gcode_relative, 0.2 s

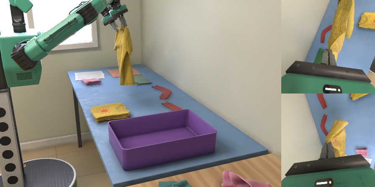R 698 4 503, 39 -1 -92, -92 6 -39, 3. L 693 182 449, 45 -38 -81, -89 -23 -39, 3. Base. Camera 166 -1900 740, 30 89 -34, 95 -32 -2

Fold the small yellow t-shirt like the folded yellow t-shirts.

T1 G91 G1 X2.0 Y-0.9 Z0.2 A0.3 B-0.4 C0.9 S1.9
T2 G91 G1 X2.6 Y4.9 Z12.3 A5.0 B0.4 C-1.1 S5.8
